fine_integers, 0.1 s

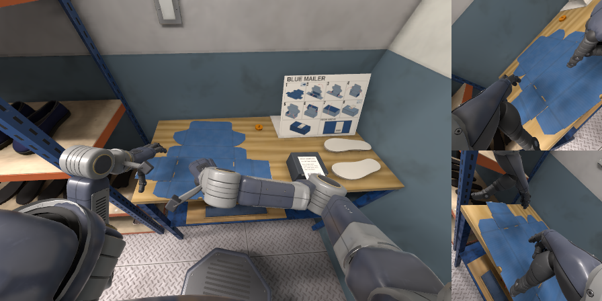R 345 145 114, 10 8 -99, 77 63 13, 72, tips 15 -12 123, 15 106 124, 6 43 75, -10 40 66, -21 39 59. L 359 319 116, 0 0 -100, -100 0 0, 96, tips 15 36 106, 21 -130 107, 4 -130 108, -13 -131 104, -30 -123 86. Base. Camera 108 15 589, 63 11 -77, 17 -99 0
34488,14486,11410,13233,27840,1803,7165,1511,-1229,12299,1543,10552,12378,569,4320,7477,-1003,3988,6643,-2131,3907,5937,35933,31868,11602,22189,-22197,0,9600,1502,3609,10622,2113,-12998,10725,386,-13027,10846,-1271,-13075,10434,-3031,-12308,8581,0,0,0

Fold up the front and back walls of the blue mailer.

34000,14137,10780,13214,27966,1485,7132,1492,-1200,12307,1535,10564,12395,599,4338,7511,-1019,4027,6662,-2111,3904,5932,35935,31869,11584,22188,-22193,0,9600,1494,3603,10620,2105,-13015,10713,390,-13018,10813,-1262,-13088,10415,-3102,-12480,8336,-1,-3,1
